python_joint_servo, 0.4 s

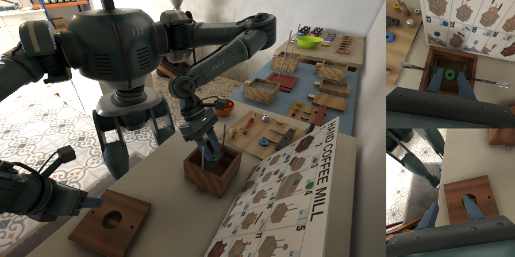R joints 72 44 -73 83 -74 97 -96, 451 -191 93, -36 34 -87, 69 73 0, 59. L joints 102 34 -112 120 64 -85 -62, 456 158 103, 43 25 -87, 49 -87 -1, 36. Torso joints 355. Base. Camera 804 -62 512, -72 32 -62, 42 91 -2
right.servo_j([1.256, 0.763, -1.270, 1.457, -1.283, 1.697, -1.681])
right.gripper.move(0.059)
left.servo_j([1.777, 0.591, -1.959, 2.086, 1.111, -1.489, -1.074])
left.gripper.move(0.036)
torso.move(0.355)
base.move(0.000, 0.000, 0.000)

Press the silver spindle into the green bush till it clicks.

left.servo_j([1.898, 0.636, -1.847, 2.267, 1.284, -1.628, -1.001])
left.gripper.move(0.028)
